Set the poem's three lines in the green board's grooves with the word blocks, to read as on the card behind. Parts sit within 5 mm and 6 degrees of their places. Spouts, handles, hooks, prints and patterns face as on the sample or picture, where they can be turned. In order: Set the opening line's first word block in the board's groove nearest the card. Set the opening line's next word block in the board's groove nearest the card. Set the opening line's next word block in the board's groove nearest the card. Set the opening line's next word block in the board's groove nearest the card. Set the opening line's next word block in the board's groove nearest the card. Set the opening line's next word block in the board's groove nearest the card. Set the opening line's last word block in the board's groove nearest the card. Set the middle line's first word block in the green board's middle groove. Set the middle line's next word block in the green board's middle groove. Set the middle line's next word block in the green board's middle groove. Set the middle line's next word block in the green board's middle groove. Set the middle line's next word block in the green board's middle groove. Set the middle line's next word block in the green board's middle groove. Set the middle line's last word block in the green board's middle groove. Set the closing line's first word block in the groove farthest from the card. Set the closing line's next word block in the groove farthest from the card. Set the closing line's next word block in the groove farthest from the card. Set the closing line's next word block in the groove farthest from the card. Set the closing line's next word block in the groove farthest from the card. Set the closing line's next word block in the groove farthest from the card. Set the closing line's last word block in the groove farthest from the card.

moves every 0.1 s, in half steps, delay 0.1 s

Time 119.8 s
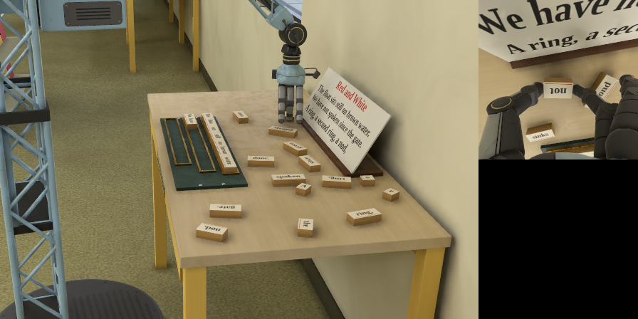C522 R543671795500600495497495400052t500461676i530613666m500536678r470614665e460521777

R450506509i500499500r500498501e473488517
R456530507i500502499e482508512
R473526505i500501499r500498501
R486518503i500499500r500498501
R495518498i500499500
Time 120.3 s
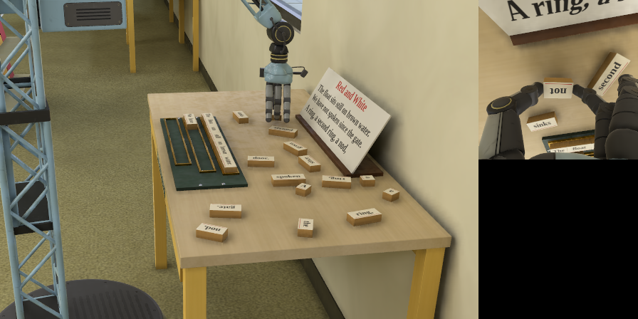C522 R533673796500600496498496400052t500461676i530613666m500536678r470612667e456520780

R497524499i500498501
R500520500
R498512501
R500506500
R500504500
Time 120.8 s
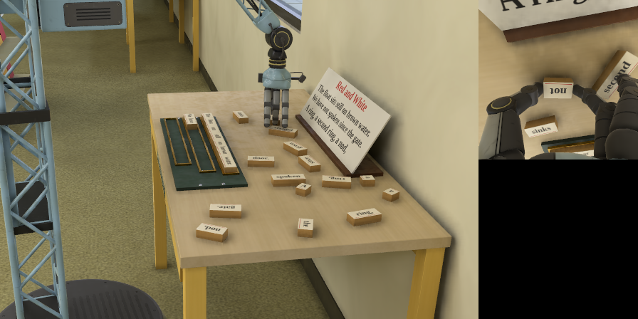C522 R532678797500600496498496400052t500461676i530610668m500536678r470610668e456524780

hold
R502500499
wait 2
Rt500502499m500497499
Rt500501500m500499500
Rt500499500m500501500
hold
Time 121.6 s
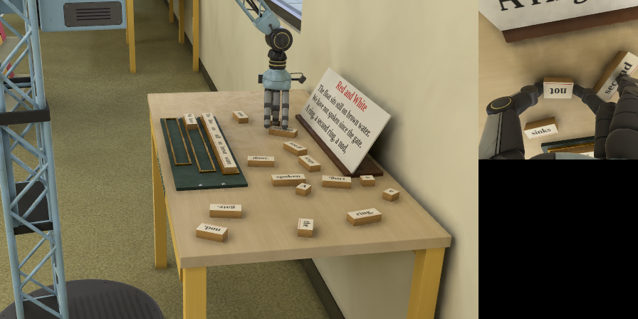C522 R533678796500600496498496400053t500460676i530610668m500537679r470610668e456524780

Rt500499500m500501500
Rt500498500m500501500
Rt500495500m500505500
Rt500495500i500507495r500507495
Rt500497500i500510493r500511492
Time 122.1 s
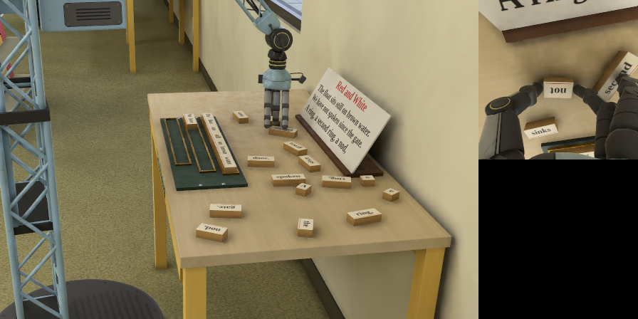C522 R533678796500600496498496400061t500457676i530612667m500541679r470611667e456524780

Ri500511492r500511492
R500496500i500508494r500508494
R500490500
R500478500i500502498r500502498
R499466498
